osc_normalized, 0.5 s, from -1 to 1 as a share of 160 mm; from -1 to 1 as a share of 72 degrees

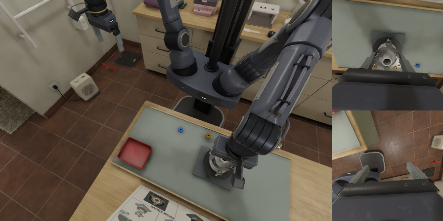R 381 -336 280, 0 0 -100, 0 -100 0, 110. L 513 268 140, 0 0 -100, 19 -98 0, 68. Base. Camera 722 190 662, -43 -32 -84, -57 82 -2

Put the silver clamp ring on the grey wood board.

[0.000, 0.000, 0.000, 0.000, 0.000, 0.000, -1.00, -0.155, 0.262, 0.247, 0.000, 0.000, 0.000, -0.10, 0.000, 0.000, 0.000]
